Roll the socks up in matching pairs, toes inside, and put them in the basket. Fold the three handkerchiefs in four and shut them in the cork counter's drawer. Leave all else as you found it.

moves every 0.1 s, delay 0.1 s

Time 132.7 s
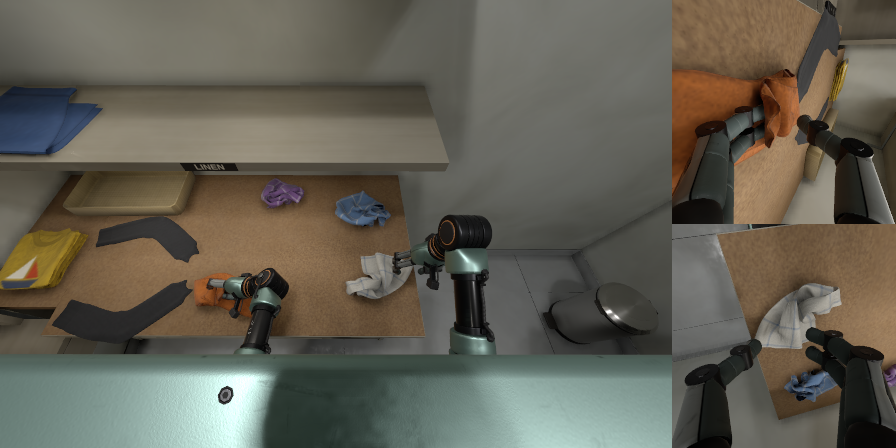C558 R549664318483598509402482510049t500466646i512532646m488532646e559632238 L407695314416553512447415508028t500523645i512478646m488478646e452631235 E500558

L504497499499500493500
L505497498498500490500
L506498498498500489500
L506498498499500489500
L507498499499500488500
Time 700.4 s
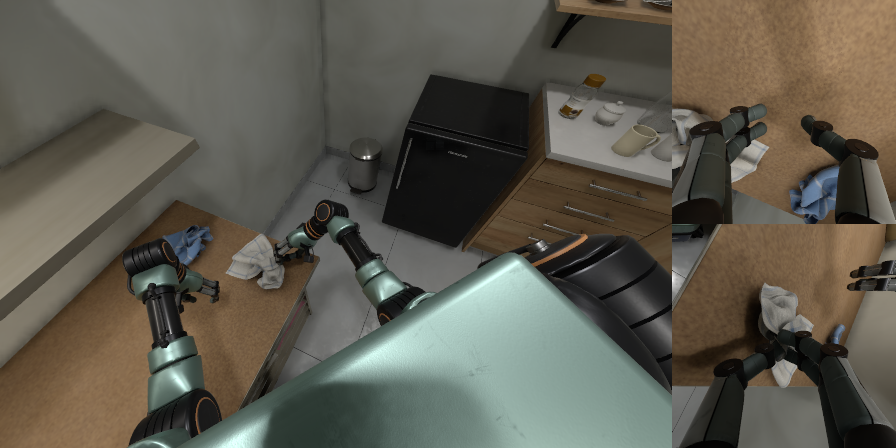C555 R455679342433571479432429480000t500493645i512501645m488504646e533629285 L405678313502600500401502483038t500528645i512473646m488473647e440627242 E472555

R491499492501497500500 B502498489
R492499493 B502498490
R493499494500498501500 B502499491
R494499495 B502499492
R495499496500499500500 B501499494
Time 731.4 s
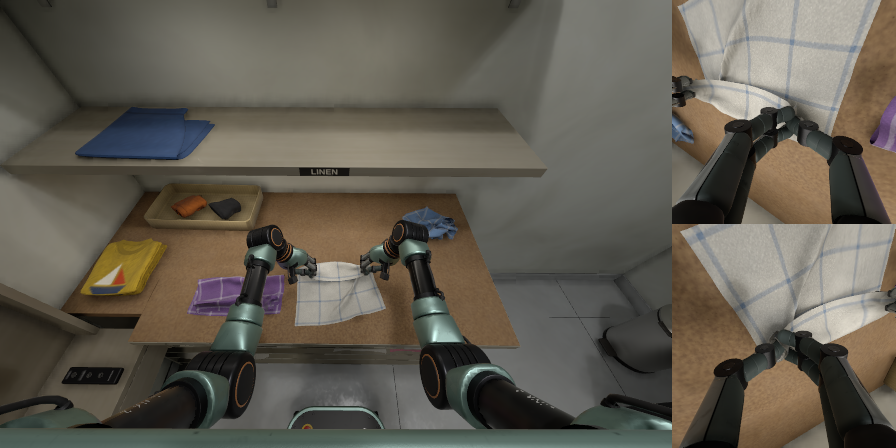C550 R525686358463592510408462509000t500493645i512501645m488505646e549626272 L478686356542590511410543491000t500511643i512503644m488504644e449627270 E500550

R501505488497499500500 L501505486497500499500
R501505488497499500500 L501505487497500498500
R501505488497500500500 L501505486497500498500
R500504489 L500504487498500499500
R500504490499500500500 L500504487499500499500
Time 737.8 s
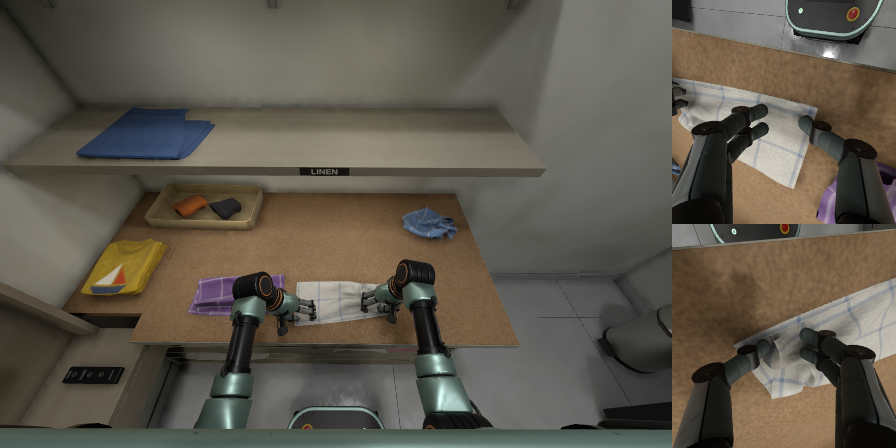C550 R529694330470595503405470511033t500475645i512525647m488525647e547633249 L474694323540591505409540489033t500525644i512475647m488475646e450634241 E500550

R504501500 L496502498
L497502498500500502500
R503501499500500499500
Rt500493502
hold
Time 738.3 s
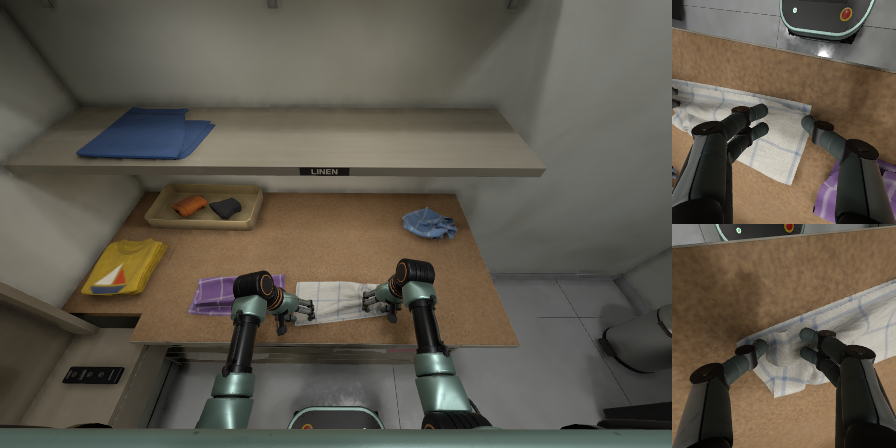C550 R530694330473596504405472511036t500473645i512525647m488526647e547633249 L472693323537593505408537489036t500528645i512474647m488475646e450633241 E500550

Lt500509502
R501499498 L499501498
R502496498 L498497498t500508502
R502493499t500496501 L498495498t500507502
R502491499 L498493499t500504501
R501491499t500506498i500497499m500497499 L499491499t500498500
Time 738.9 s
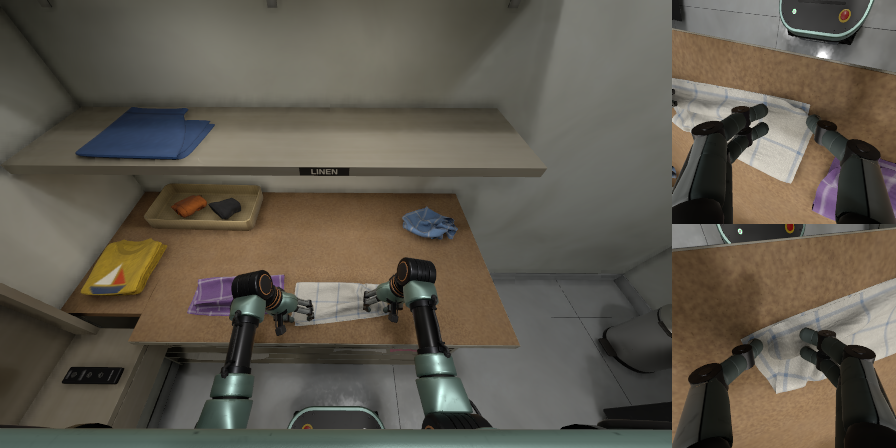C550 R530692330473596503404473511041t500467647i512525647m488526647e546633248 L472692323537593505408537488043t500535647i512474647m488475646e450633240 E500550

R501491499t500511497i500495499m500495499 L499490499t500493498
R506490497500500499500t500503499i500499500m500499500 L496490498t500492498
R513489493t500501500i500502500m500502500 L492489496500500501500
R518488490500500498500 L489487495
R519487490499500498500 L489487494499500501500
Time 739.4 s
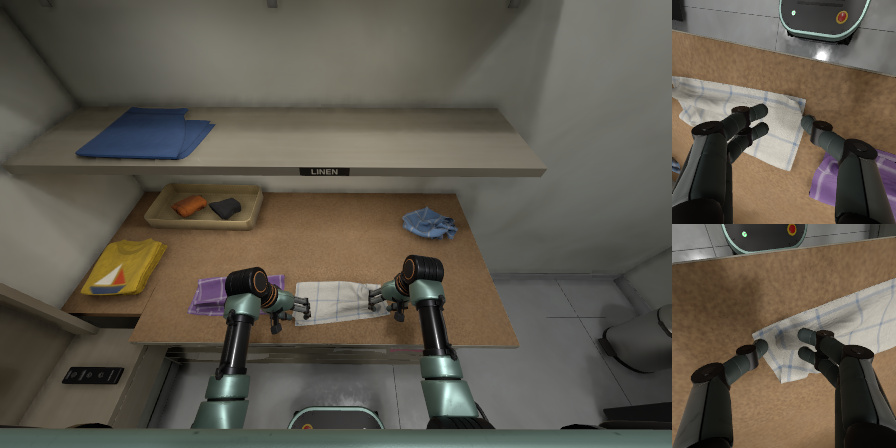C550 R534687328474596503404474511033t500473645i512524646m488524646e548633247 L469687322536593505408536488036t500527646i512474647m488475646e449634240 E500550

R520487490499500497500 L489487494499500502500t500499500
R519488490 L490487495
R519488490500500497500 L489487495500500502500
R519488490 L489487494
R519488490500500498500 L489487494500500501500
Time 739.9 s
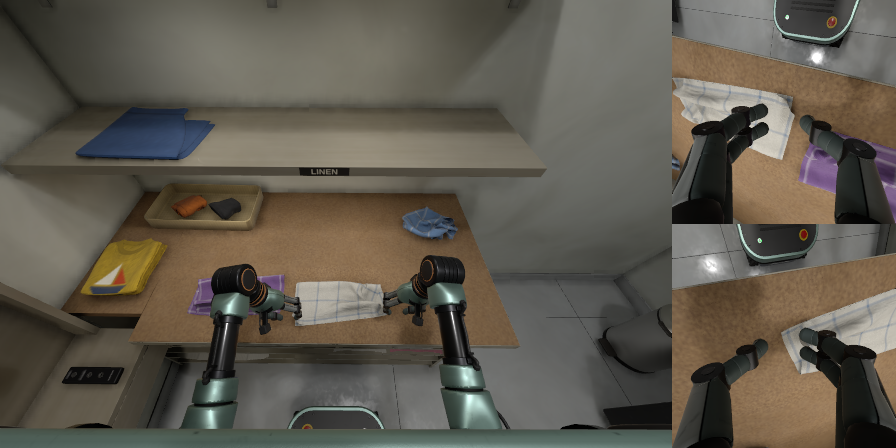C550 R544681323479598503403478512035t500474645i512525646m488525646e555634243 L464680319533594504407534488034t500526646i512474647m488475646e445634238 E500550

R520487490500500497500 L489487494500500502500
R519487490499500497500 L489487495
R519488490499500498500 L489487495500500502500
R513492493 L492491496
R506496496500500499500
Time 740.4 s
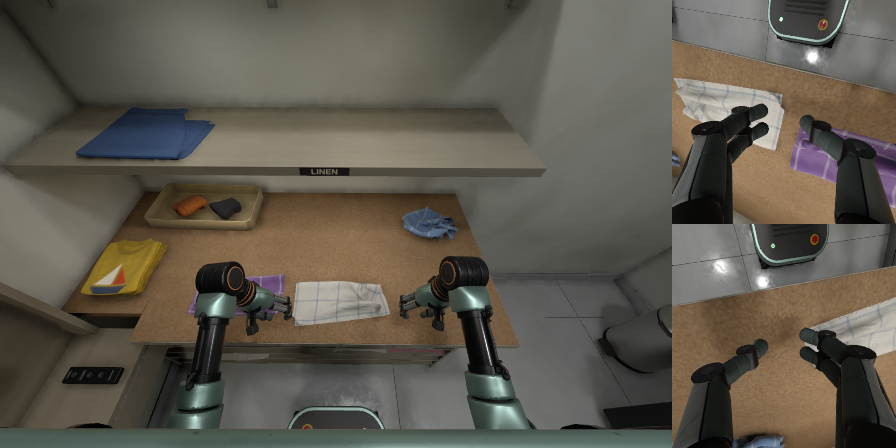C550 R555675318482598502402482512035t500474645i512525646m488525646e567634239 L458674317530595504406531488034t500526646i512474647m488475646e439634237 E500550

hold
hold
R499499500
hold
B501499500
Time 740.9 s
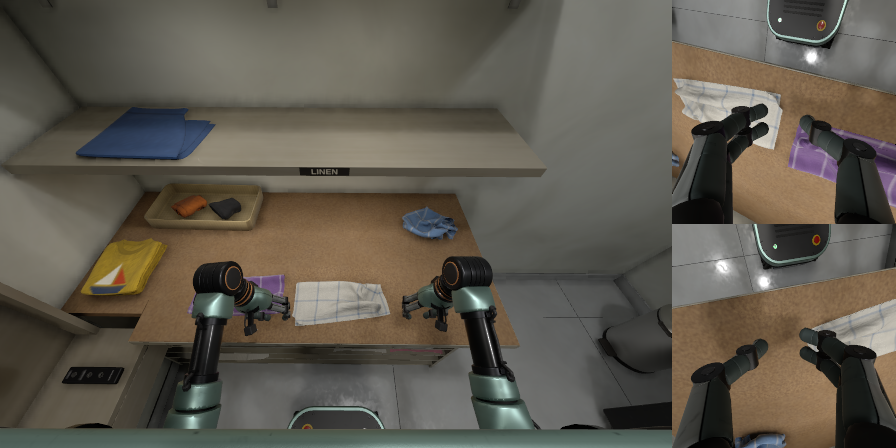C550 R555675318483599502402483512035t500474645i512525646m488525646e567634239 L457674317530595504406531488034t500526646i512474647m488475646e439634237 E500550

B503493500
B506483500
B510471500
B513461499
B516452499
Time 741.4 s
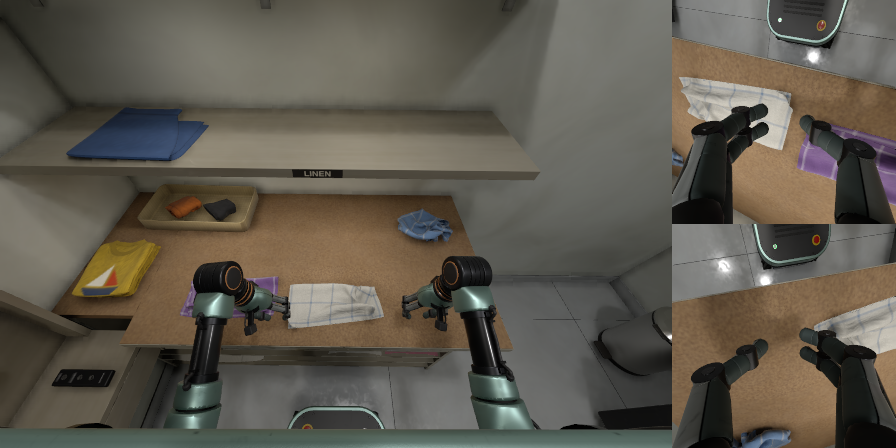C550 R556674319484599502402483512035t500474645i512525646m488525646e569634240 L458674317531595504406531488034t500526646i512474647m488475646e441634237 E500550

B519446499
B521440499
B522437499
B522436499
B523435499
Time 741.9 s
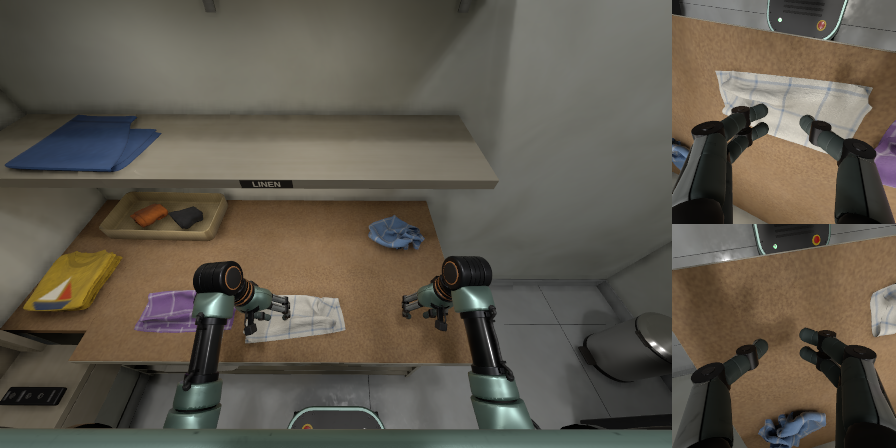C550 R555675318483599502402483512035t500474645i512525646m488525646e564634238 L457674317531595504406531488034t500526646i512474647m488475646e436634236 E500550

B522439499
B520444499
B518448499
B515457499
B512467499
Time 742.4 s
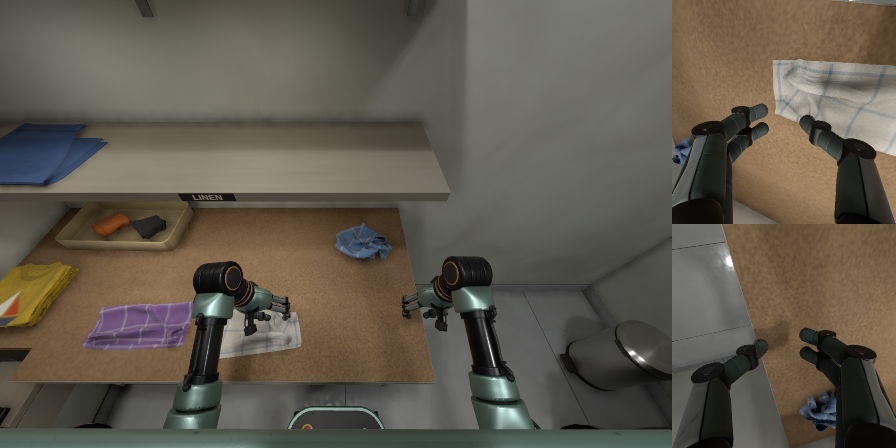C550 R554675318483598502402483512035t500474645i512525646m488525646e566634239 L457673317530595504406530488034t500526646i512474647m488475646e438634236 E500550

B508477499
B504487500
hold
hold
hold
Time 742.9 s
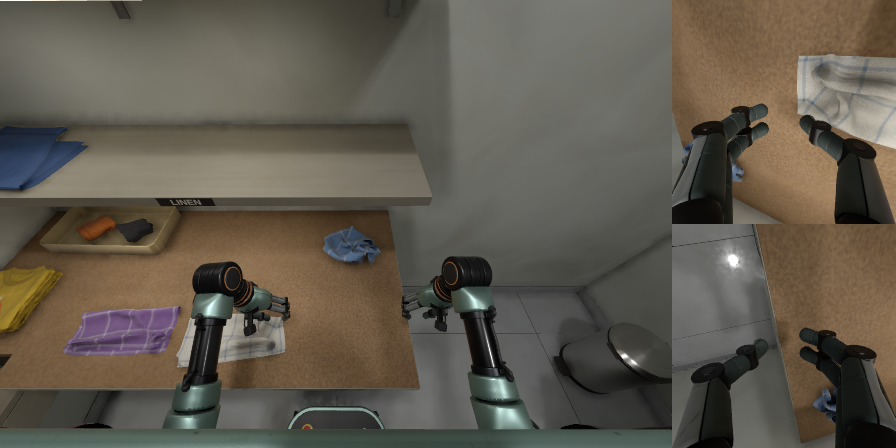C550 R554675318483598502402483512035t500474645i512525646m488525646e566634239 L457674317530595504406531488034t500526646i512474647m488475646e438634236 E500550

hold
hold
R495501509498507502500t500495500i500505500m500505500
R487502518496513504500t500492500i500508500m500508500
R483502523495516504500
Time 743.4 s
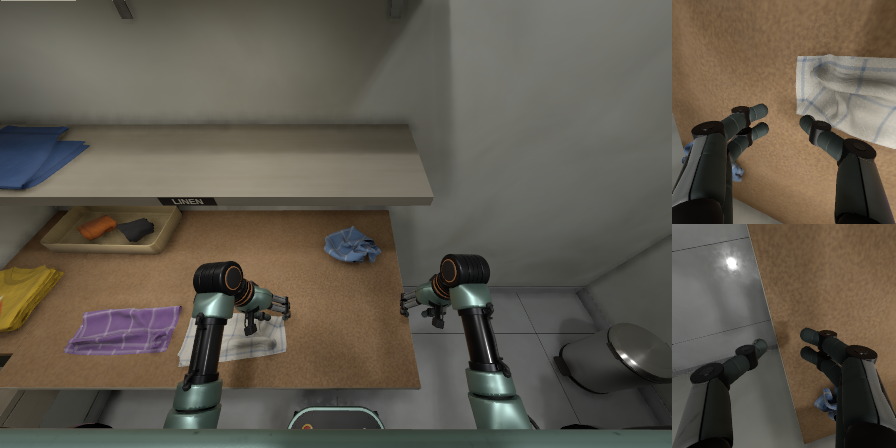C550 R553675321481598501403481518039t500471645i512527646m488528646e566634241 L457674317530595504406531488034t500526646i512474647m488475646e439634237 E500550

R483502523495517504500
R484501523496517504500
R485502523496517505500
R485502522496517505500
R485502522496516505500
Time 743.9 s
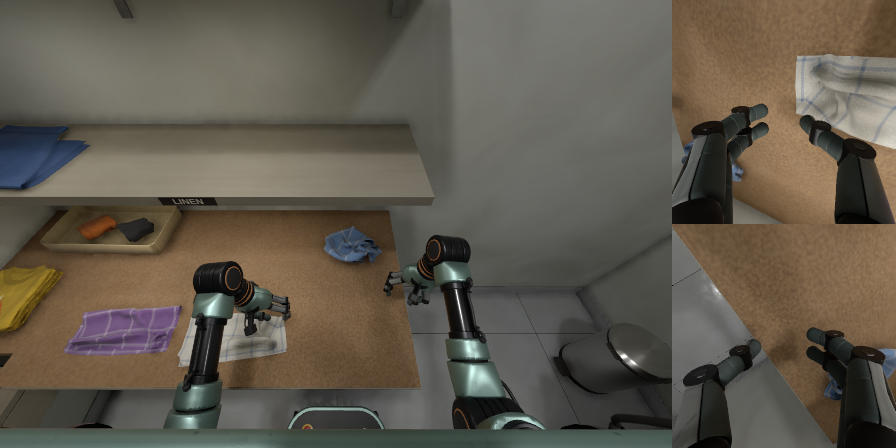C550 R545677333474596499415477548050t500466645i512533646m488533646e560633253 L457674317530595504406531488034t500526646i512474647m488475646e439634237 E500550

R484502522496516505500
R484502523495517504500
R485502522495516504500
R485502522496516504500
R485502522496516505500
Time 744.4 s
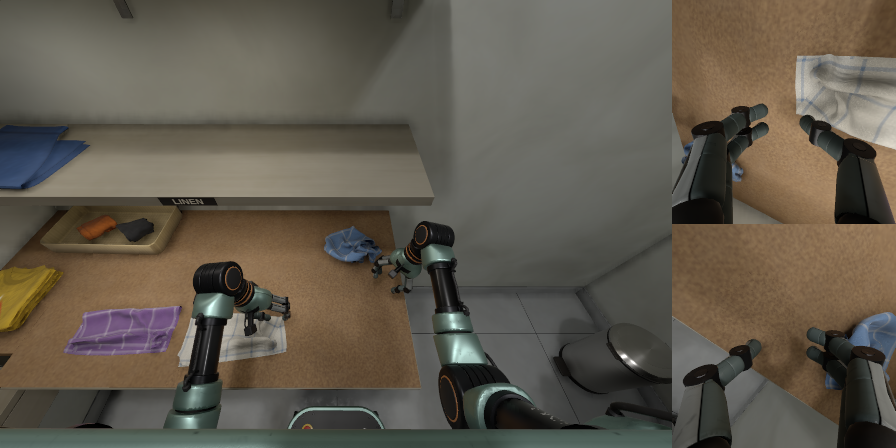C550 R537678345466594500435477573050t500466645i512533646m488533646e557630265 L457674317530595504406531488034t500526646i512474647m488475646e439634236 E500550

R485502522496517505500
R485502522496517504500
R485502522496516504500
R485501522496516505500
R485502522496517505500
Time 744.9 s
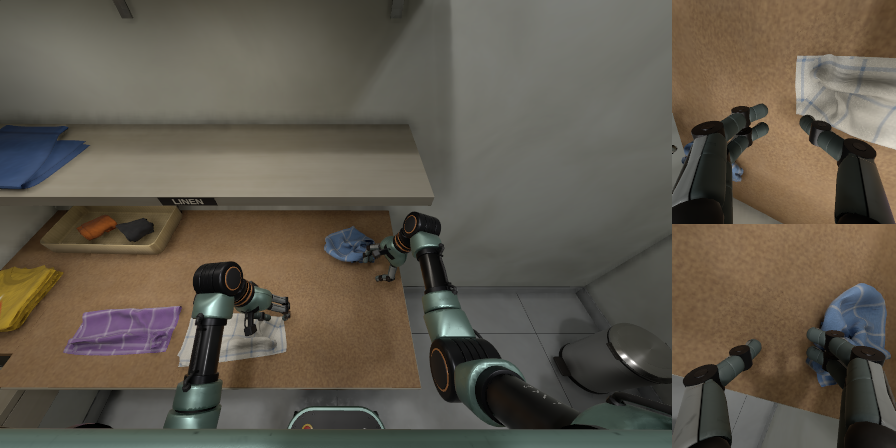C550 R529680357459591503462479590050t500466645i512533646m488533646e554625275 L457674317530595504406531488034t500526646i512474647m488475646e439634236 E500550

R484502522496517504500
R484502522495516504500
R485501522496516505500
R486501520496515504500
R491501512498510503500
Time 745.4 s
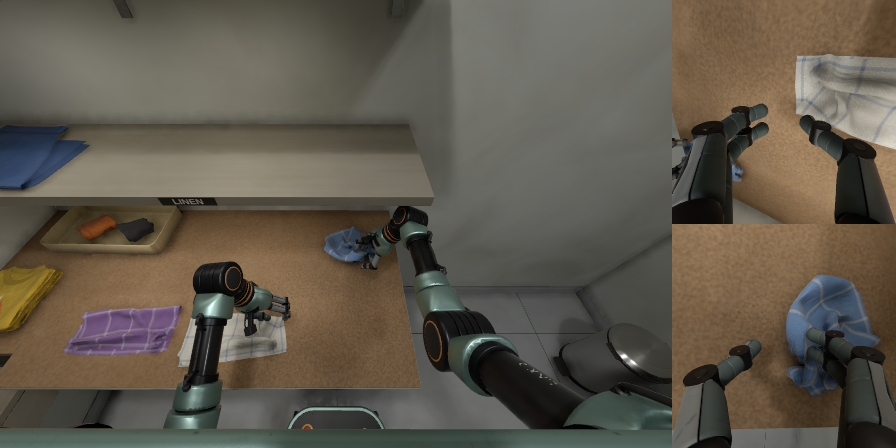C550 R520681370453588509492485599050t500466645i512533646m488533646e552619285 L457674317530595504406531488034t500526646i512474647m488475646e439634236 E500550

hold
R500499498500501500500
hold
R500499499
hold
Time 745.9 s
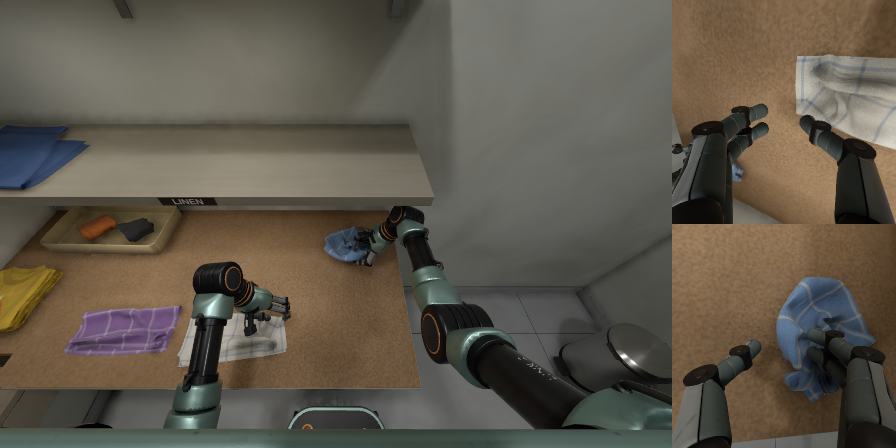C550 R519681372452587510498487599050t500466645i512533646m488533646e551617287 L457674317530595504406531488034t500526646i512474647m488475646e439634236 E500550

hold
R498502500501502500500
R496506501502505501500
R494508501502506502500
R494508502501506501500
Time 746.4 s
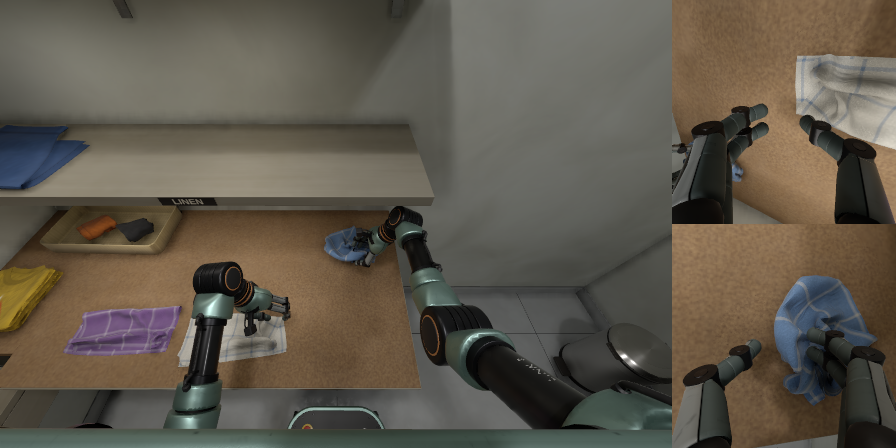C550 R517684373452586515504485599050t500466645i512533646m488533646e550618286 L457674317530595504406531488034t500526646i512474647m488475646e439634236 E500550

R494508503501506501500
R494508503502507501500
R494508502502507501500
R495507501502506501500
R496507500
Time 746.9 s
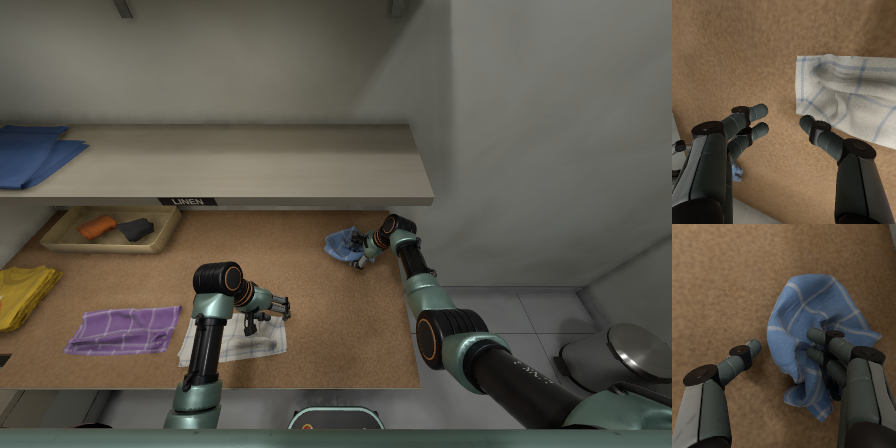C550 R514688375453585521514483598050t500466645i512533646m488533646e549618285 L457674317530595504406531488034t500526646i512474647m488475646e439634236 E500550

R498507499
R498506500
R499506499
R498505499
R499505499
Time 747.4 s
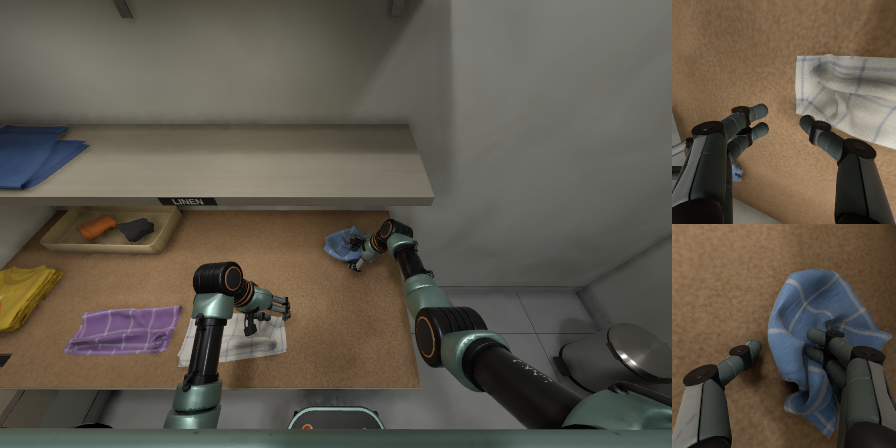C550 R513692375453585523516483597050t500466645i512533646m488533646e548617286 L457674317530595504406531488034t500526646i512474647m488475646e439634236 E500550

R499502499
hold
Rm500500501
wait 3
R500499499
Rm500499500
hold
hold
Rt500505500i500495500m500494499
hold
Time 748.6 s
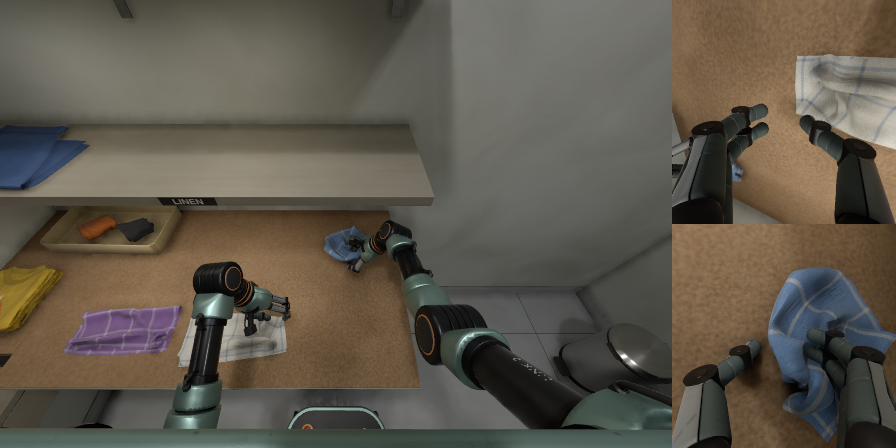C550 R513694375453585523516483597050t500466645i512533646m488533647e548617287 L457674317530595504406531488034t500526646i512474647m488475646e439634236 E500550

Rt500505500m500495500
Rt500505500i500495500m500495500
Rt500505500
Rt500505500i500496500m500495500
Rt500505500i500496500m500495500
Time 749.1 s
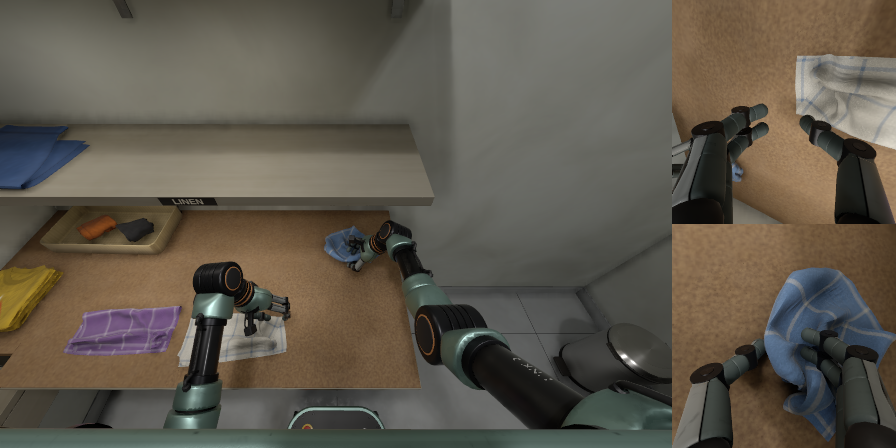C550 R513694375453585523516483597036t500473645i512526646m488526647e548617287 L457674317530595504406531488034t500526646i512474647m488475646e439634236 E500550

Rt500505500i500496500m500495500
Rt500505500i500496500m500495500
Rt500505500i500496500m500495500
Rt500505500i500496500m500495500
Rt500505500i500496500m500495500
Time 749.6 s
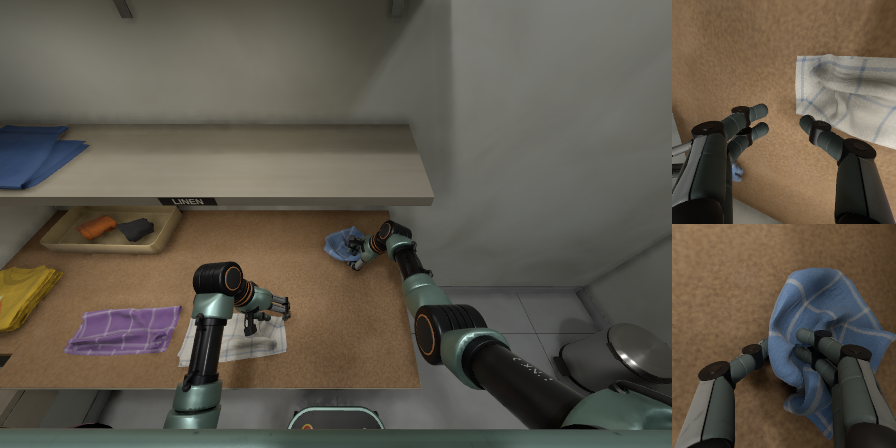C550 R513693375453585523516483597021t500481645i512520646m488519647e548617287 L457674317530595504406531488034t500526646i512474647m488475646e439634236 E500550

Rt500505500i500496500m500495500
Rt500505500i500496500m500495500
Rt500505500i500496500m500494500
Rt500505500i500496500m500494500
Rt500505500i500496500m500494499
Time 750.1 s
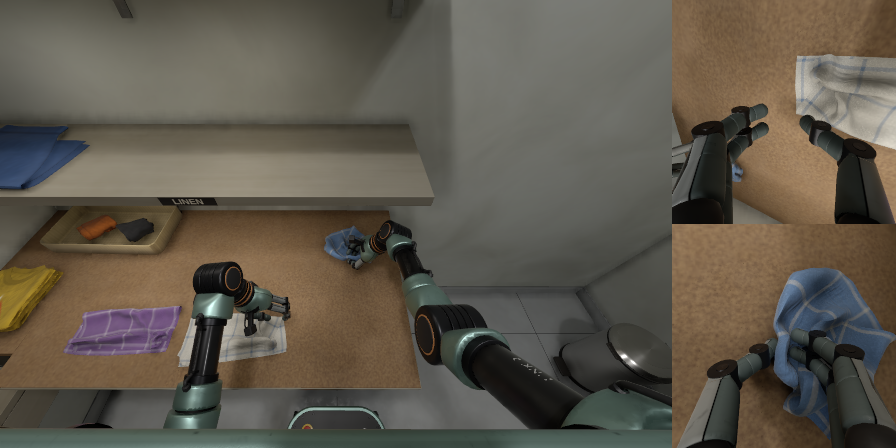C550 R513693375453585523516483597009t500488645i512515646m488513647e548617287 L457674317530595504406531488034t500526646i512474647m488475646e439634236 E500550

Rt500505500i500496500m500494499
Rt500505500i500495500m500494499
Rt500505500i500495500m500494500
Rt500506500i500495500m500494500
Ri500494500m500493499
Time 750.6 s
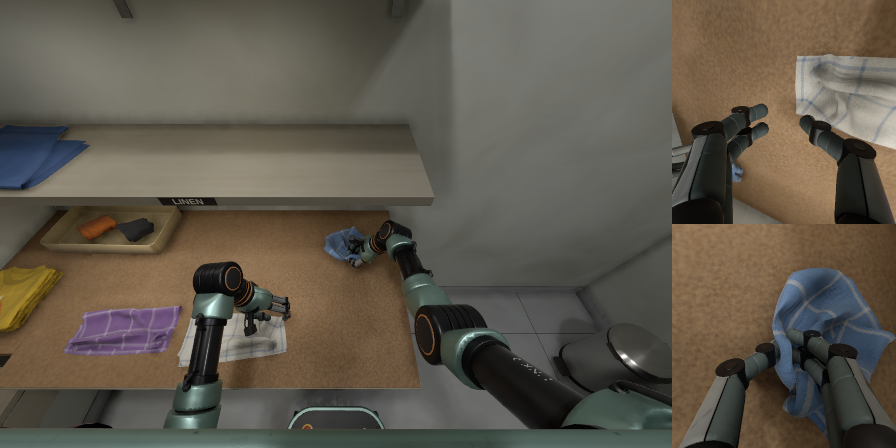C550 R513693375453585523516483597000t500493647i512510647m488508648e548617287 L457674317530595504406531488034t500526646i512474647m488475646e439634236 E500550

Rt500502498i500493499m500496498
Rt500502498i500492499
Rt500505498i500496499m500494498
Rt500515494i500491495m500488495
Rt500524488i500484491m500481491
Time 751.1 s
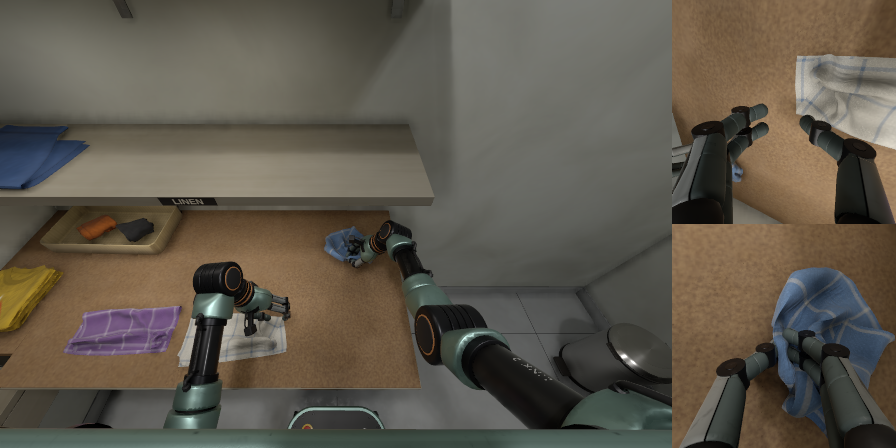C550 R513693375453585523516483597000t500493647i512507648m488507648e548617287 L457674317530595504406531488034t500526646i512474647m488475646e439634236 E500550

Rt500529482i500479488m500475487
hold
R500500498
Rm500476487
hold
R499501498
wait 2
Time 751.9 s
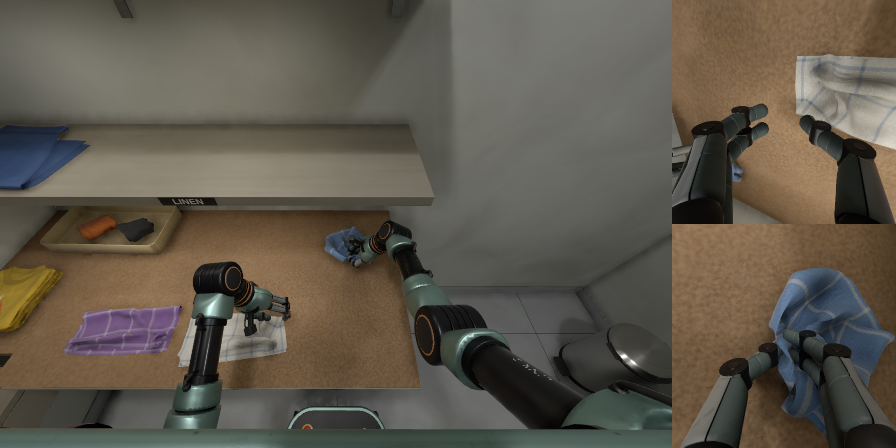C550 R512694375453585523516483597000t500496646i512507647m488507648e548617287 L457674317530595504406531488034t500526646i512474647m488475646e439634236 E500550

R500501498
hold
hold
hold
R500502498
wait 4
R500502498
hold
hold
hold
R500496492500501502500 L499497498t500498500i500501500m500501500
R500490487502501503500 L498495497t500493498i500505499m500505499
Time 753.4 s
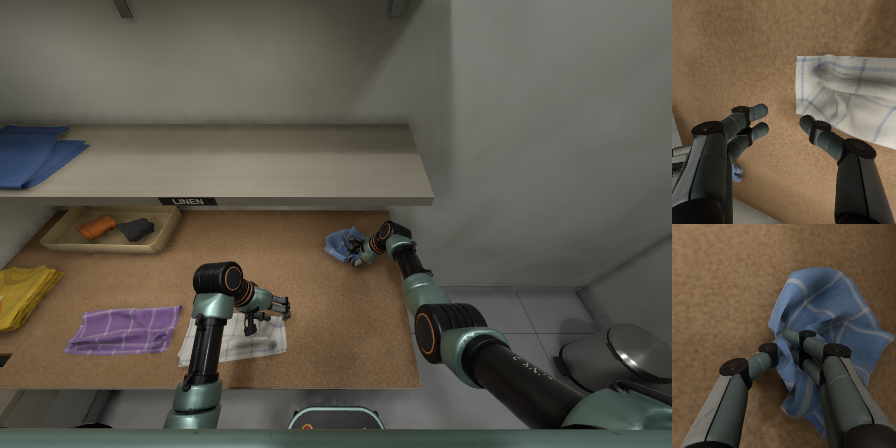C550 R513694375453585523516482597000t500496646i512507647m488507648e548618286 L457674317531595504406531488034t500526646i512474647m488475646e439634236 E500550

R501485485503501503500 L498494496t500498500i500501500m500501500
R501482487504501503500 L498494496t500493498i500506499m500506499
R501483487504501503500 L498494497t500501501i500501501m500500501
R501484487504501503500 L498494497t500497500i500503500m500502500
R500484488503501503500 L498495497t500503501i500499500m500499500
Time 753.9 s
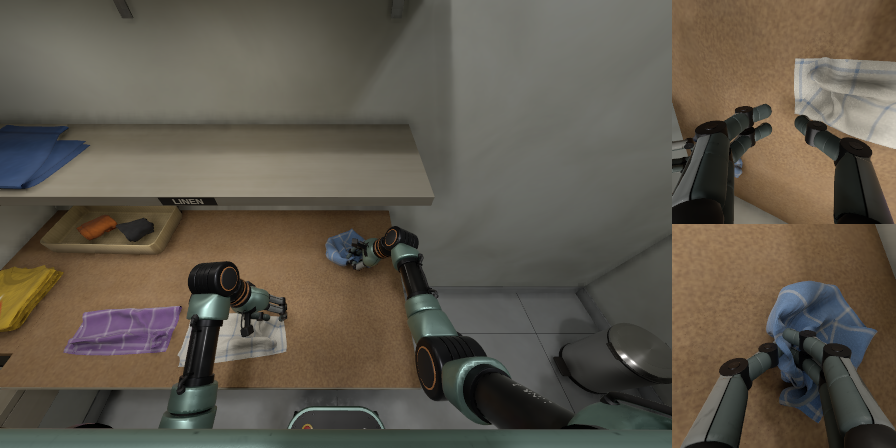C550 R513686369449581529519478596000t500496646i512507647m488507648e548626272 L456671316531595504406531488025t500521645i512479646m488479646e437634236 E500550

R501484487503500503500 L498495497i500499500m500499500
R501484487503500502500 L498494497
R501484487503501502500 L499494497500499499500
R500481487503501504500 L499496496498494496500
R500480486503500505500 L498497496496489492500
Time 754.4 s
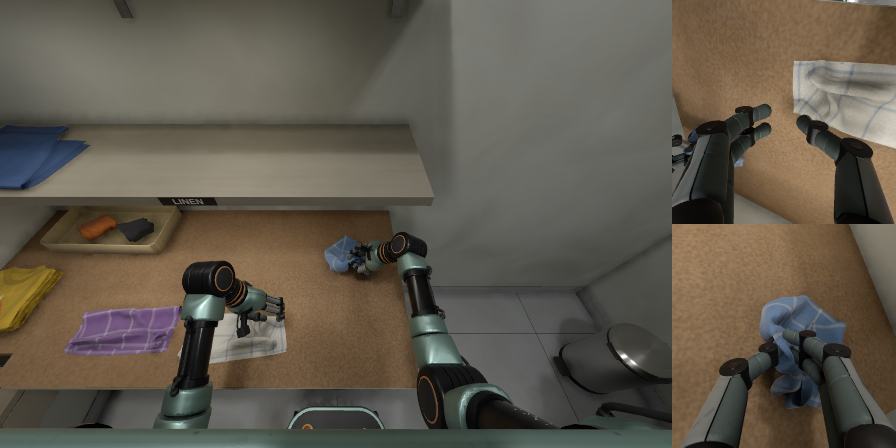C550 R513679363446577534521474594000t500496646i512507647m488507648e547629264 L455669314531595504406531487028t500523645i512478646m488478646e435634235 E500550

R500479486502500506500 L497498496495486490500
R499479486501501506500 L498498496494486490500
R500478487502501505500 L499498497494486490500
R500478486502500505500 L499498497495486489500
R500479486502500506500 L498498496495486489500
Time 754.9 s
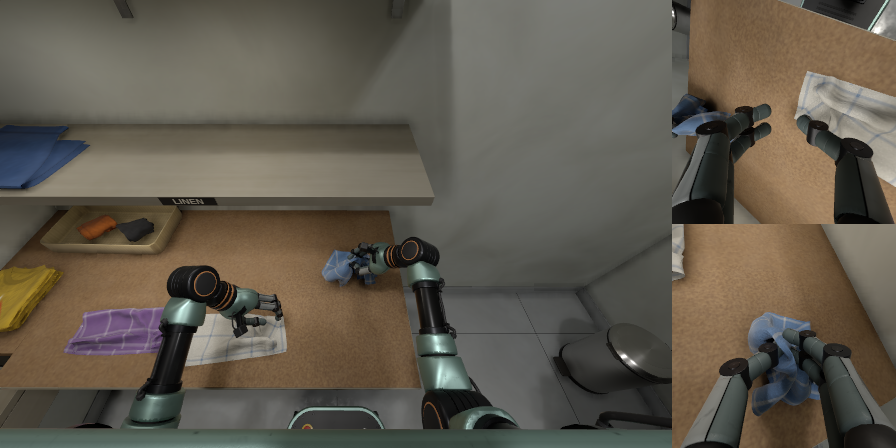C550 R513667356439570538525472593000t500496646i512507647m488507648e548632253 L455667313546589505419544461028t500523645i512478646m488478646e419631232 E500550

R500478486502500506500 L498498496495486490500
R500478486502500506500 L499498497495486490500
R500479486501500505500 L499498496495485490500
R500479487501501505500 L499498496495486490500
R500478487502501506500 L499498496495486489500
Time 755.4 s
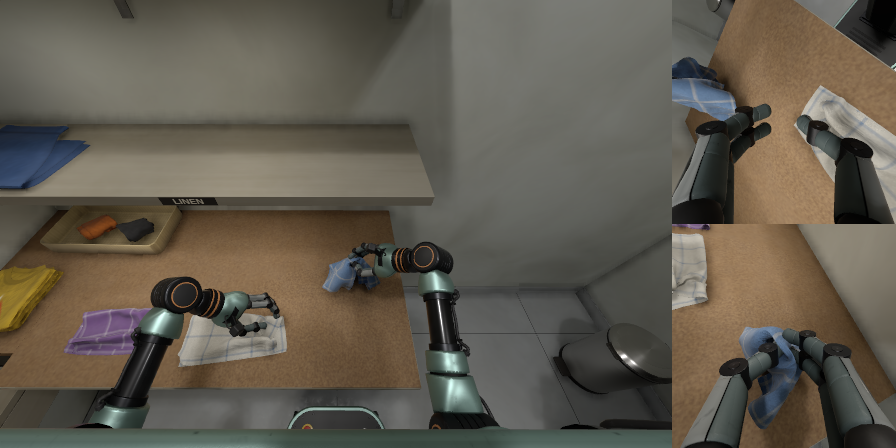C550 R512657350433563540528472592000t500496646i512507647m488507648e550633248 L454667312559580510439552440028t500523645i512478646m488478646e408627228 E500550

R500478487502500506500 L499498496495486489500
R500479487502500506500 L499499496495486490500
R500481490 L500499497493487490500
R501484493500501503500 L501500499492487489500
R500485496500501503500 L502500500491488489500
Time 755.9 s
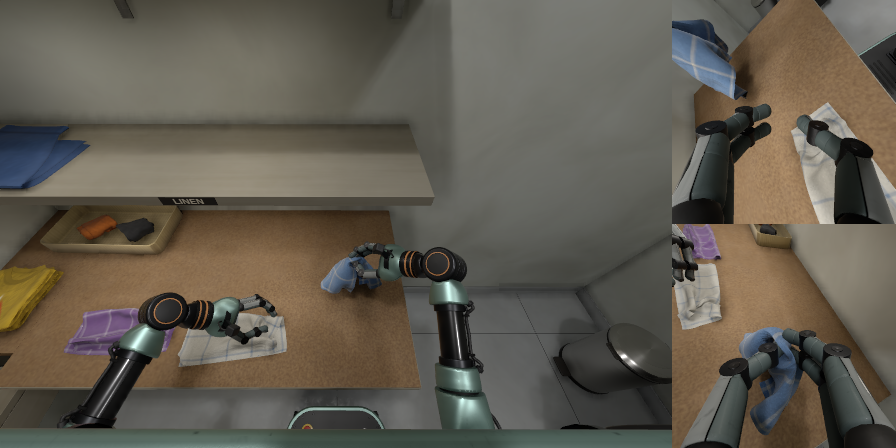C550 R512645344429556542532472591000t500496646i512506647m488507648e552634242 L454666311570569518469553421028t500523645i512478646m488478646e399621222 E500550

R500485496500500504500 L502500500491488489500
R500485495500500503500 L503500499491489489500
R501484495501501503500 L503500499491489488500
R500484495501501503500 L503500499491488489500
R500484495500501503500 L502500499491488489500
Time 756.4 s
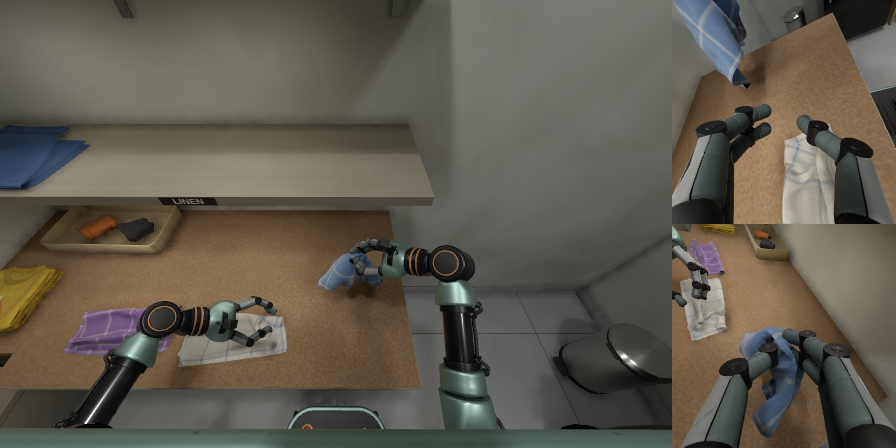C550 R512639342426552543534473590000t500496646i512506647m488507648e553634241 L455666311578558523495543410028t500523645i512478646m488478646e398620220 E500550

R500485495500500503500 L503500499491489489500
R500485495500500503500 L503500500491488489500
R500485496500501503500 L503500499491488489500
R501484495500501503500 L503499499491488488500
R500484495500501503500 L502499499491488488500
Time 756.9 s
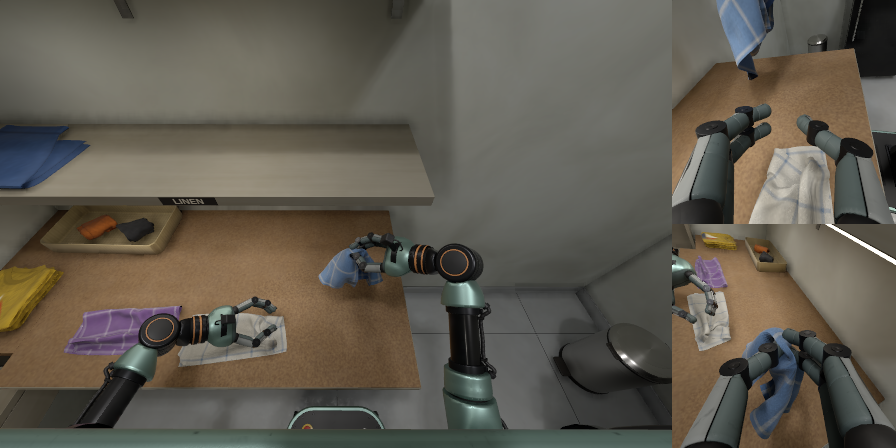C550 R511631340424548544537475590000t500496646i512506647m488507648e553634241 L456666312583546532522525406028t500523645i512478646m488478646e399620216 E500550

R500485495501501503500 L502500499491488489500
R500485495501501503500 L503500499491489489500
R500486495500500503500 L503500499491489490500
R501491497 L502499499495493494500
hold
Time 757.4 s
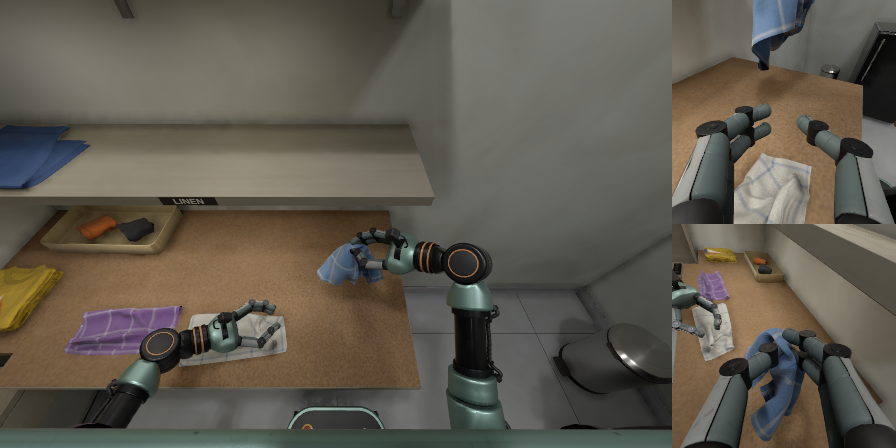C550 R511623338423544545539477589000t500496646i512506647m488507648e554634241 L457666312583535542544503410028t500523645i512478646m488478646e401620212 E500550

hold
R500499499 L500500499500500500500
hold
L501499499 B494500500
B480498500
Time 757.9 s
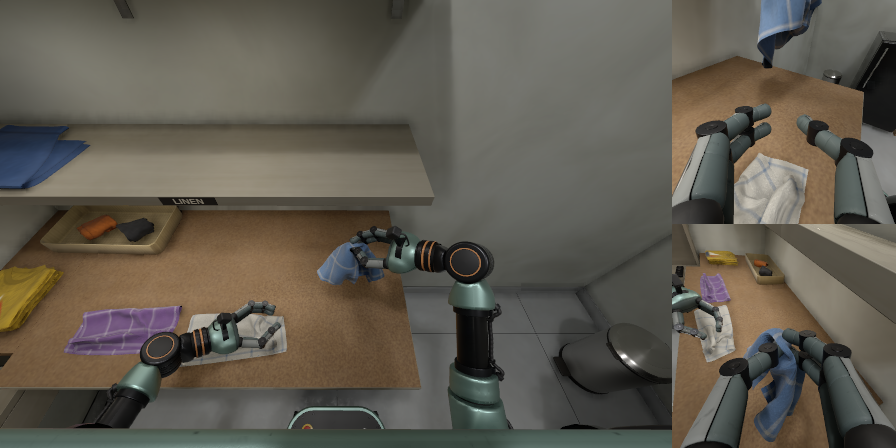C550 R511622338422544545539477589000t500496646i512506647m488507648e555634241 L457666312583534544547500412028t500523645i512478646m488478646e402620211 E500550

B464496500
B454494501
B453495501
B464496500
B481498500
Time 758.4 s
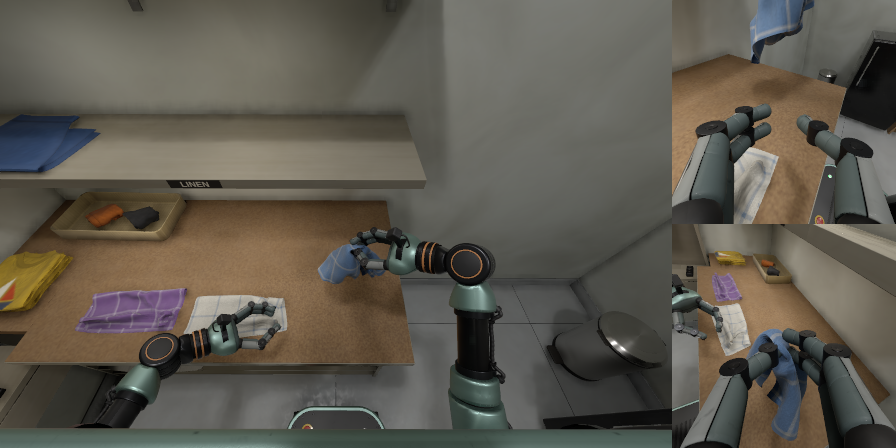C550 R511622337422543545539477589000t500496646i512506647m488507648e555634241 L457666311583534544546501411028t500523645i512478646m488478646e401619212 E500550

hold
hold
hold
hold
hold
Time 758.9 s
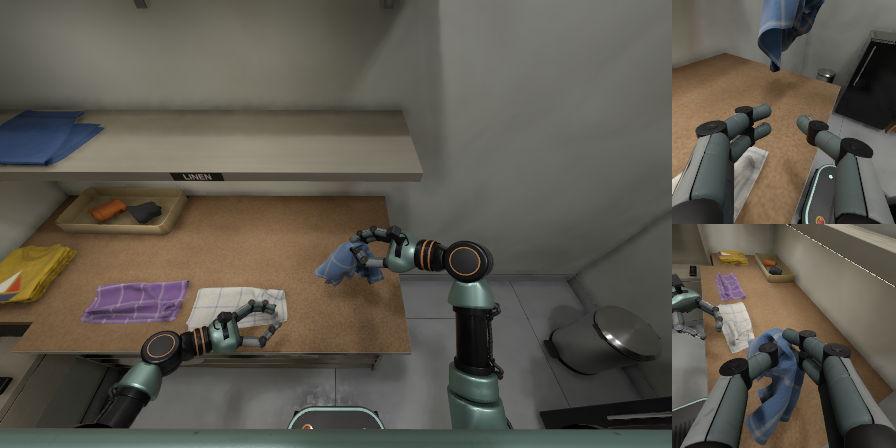C550 R511623337422544545539478589000t500496646i512506647m488507648e555634239 L458667311583535544547500411028t500523645i512478646m488478646e402619209 E500550

hold
hold
hold
hold
hold
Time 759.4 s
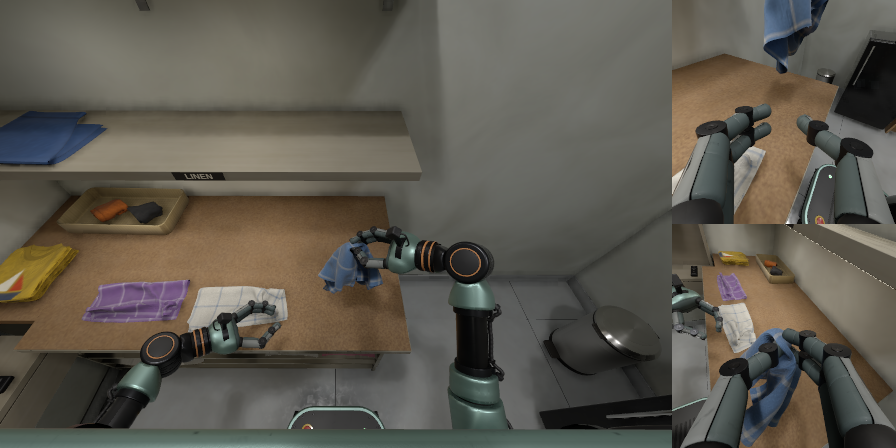C550 R511622338422544545539477589000t500496646i512506647m488507648e555634242 L457666312583534544547500411028t500523645i512478646m488478646e402620212 E500550

hold
hold
hold
hold
hold
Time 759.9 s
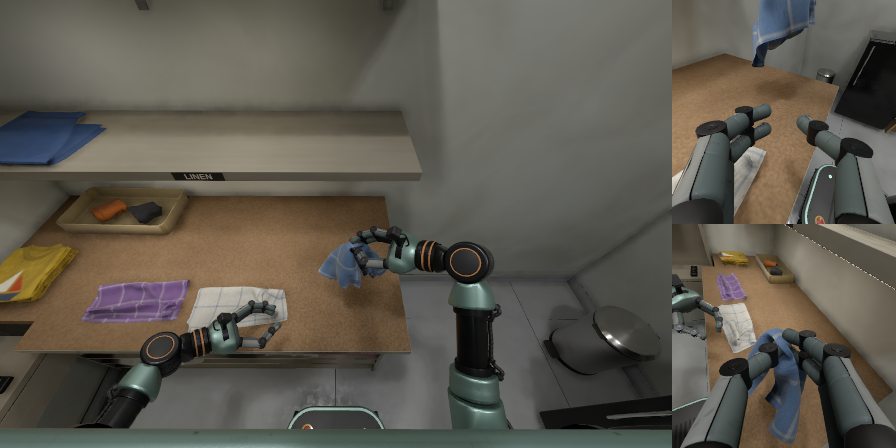C550 R511622338422544545539477589000t500496646i512506647m488507648e555634241 L457666312583534544547500411028t500523645i512478646m488478646e402620212 E500550

hold
hold
hold
hold
hold
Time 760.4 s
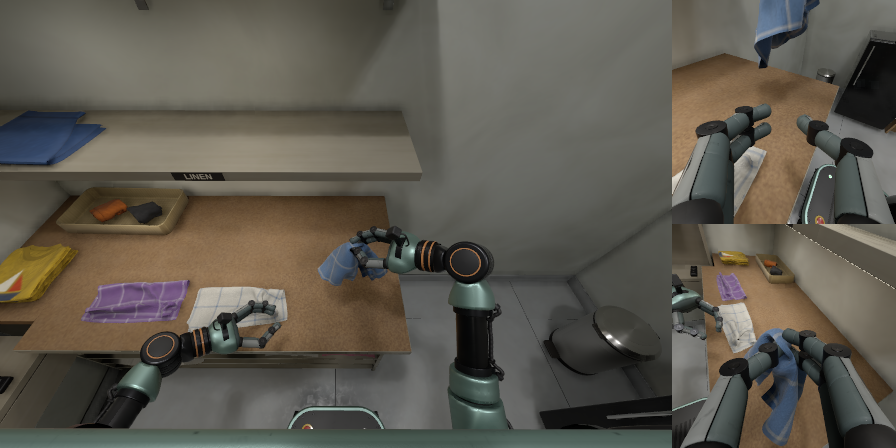C550 R511622338422544545539477589000t500496646i512506647m488507648e555634241 L457666312583534544547500411028t500523645i512478646m488478646e402620212 E500550

hold
hold
hold
hold
hold
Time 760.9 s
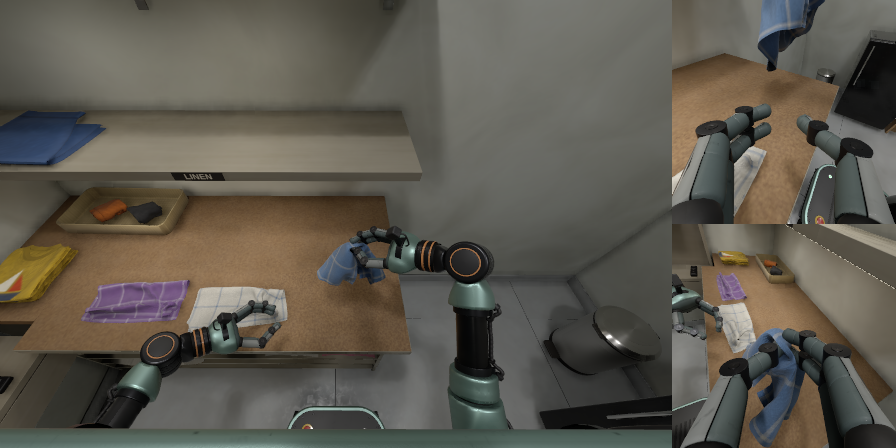C550 R511622338422544545539477589000t500496646i512506647m488507648e555634241 L457666312583534544547500411028t500523645i512478646m488478646e402620212 E500550

hold
hold
hold
L502498499501500499500
L508495502503499495500
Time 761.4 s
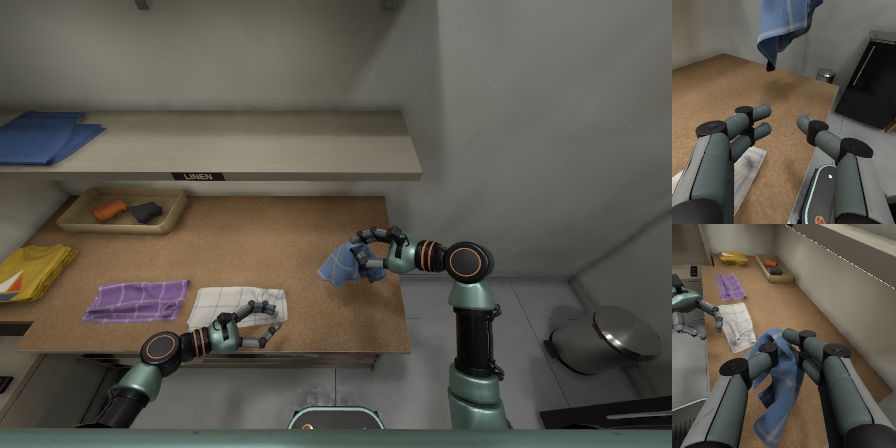C550 R511622338422544545539477589000t500496646i512506647m488507648e555634241 L457666312583534544547500411028t500523645i512478646m488478646e402620212 E500550

L515491504506498490500
L519489505508498487500
L520489505508498486500
L520488506508498486500
L519489506508498487500
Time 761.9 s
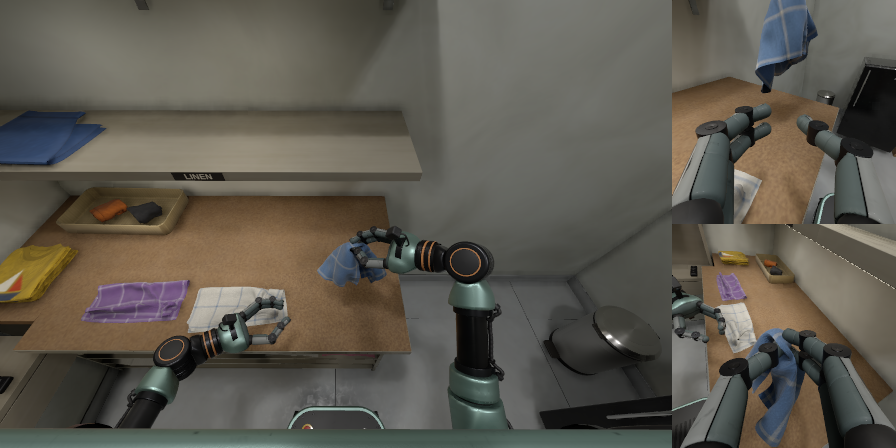C550 R511622338422544545539477589000t500496646i512506647m488507648e555634241 L465662314586515549549501413028t500523645i512478646m488478646e411624212 E500550

L519489506508498487500
L518489505507498487500
L512493503504499492500
hold
L500499499501500499500
